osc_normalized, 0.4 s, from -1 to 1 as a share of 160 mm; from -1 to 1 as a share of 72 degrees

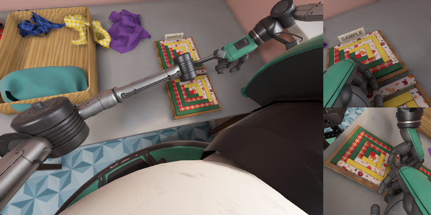R 283 -438 62, -14 -5 -99, 31 94 -10, 9, tips 17 30 107, 17 65 108, 6 43 74, -10 40 66, -21 39 59. L 364 -331 18, -13 -37 -92, -96 28 2, 4, tips 18 -33 106, 18 -59 108, 7 -45 62, -10 -42 56, -22 -41 51. Base. Head -27 61. Camera 109 -30 492, 32 -23 -92, -46 -89 6

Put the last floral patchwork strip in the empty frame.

[0.000, 0.000, 0.000, 0.000, 0.000, 0.000, 0.80, 0.000, 0.000, 0.000, 0.000, 0.000, 0.000, 0.000, 0.000, 0.000, 0.000, 0.000, 0.000, 0.000, 0.000, 0.000, -0.016, 0.037, -0.018, 0.000, 0.000, 0.000, 1.00, 0.000, 0.000, 0.000, 0.000, 0.000, 0.000, 0.000, 0.000, 0.000, 0.000, 0.000, 0.000, 0.000, 0.000, 0.000, 0.000, 0.000, 0.000, 0.000, 0.000]
